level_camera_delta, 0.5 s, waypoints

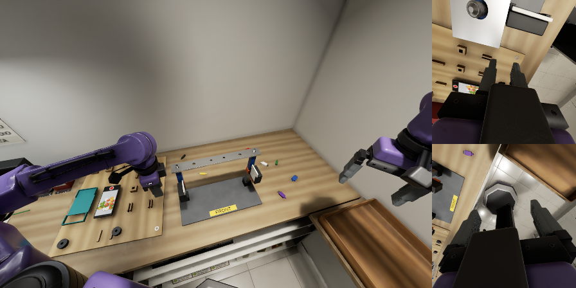R 363 327 197, 0 100 0, 84 0 -55, 94. L -206 497 292, 0 100 0, 33 0 -94, 28. Base. Camera 684, 0 69 73, 100 0 0

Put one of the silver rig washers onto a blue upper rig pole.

R500500500500500500500 L469646428500498500500 B500500500
